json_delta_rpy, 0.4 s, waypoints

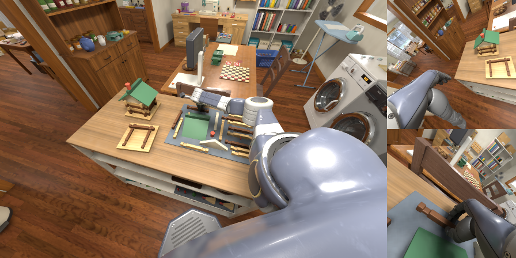R 671 -396 34, 5 -5 -100, 71 -70 7, 12, tips 15 34 124, 23 61 125, 7 61 125, -10 40 64, -21 39 57. L 465 305 427, 0 0 -100, -100 0 0, 96, tips 15 12 123, 21 -106 124, 4 -106 125, -13 -107 122, -28 -104 102. Base. Head -28 51. Camera 101 -36 646, 55 -30 -78, -47 -88 0

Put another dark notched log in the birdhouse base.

{"right": {"position": {"x": -0.5, "y": 0.2, "z": 21.1}, "grip": 0.00, "thumb": {"thumb_x": 1.0, "thumb_y": 15.2, "thumb_z": -4.7}, "index": {"index_x": -1.3, "index_y": -8.1, "index_z": -2.1}, "middle": {"middle_x": -1.2, "middle_y": -7.5, "middle_z": -3.5}, "ring": {"ring_x": 0.0, "ring_y": -0.1, "ring_z": -3.8}, "little": {"little_x": 0.8, "little_y": 0.5, "little_z": -3.5}}, "left": {"position": {"x": -0.1, "y": 0.1, "z": 0.1}}, "base": {"forward": -0.1, "left": 0.1, "turn_left": 0.0}, "head": {"pan": 0.1, "tilt": -0.1}}
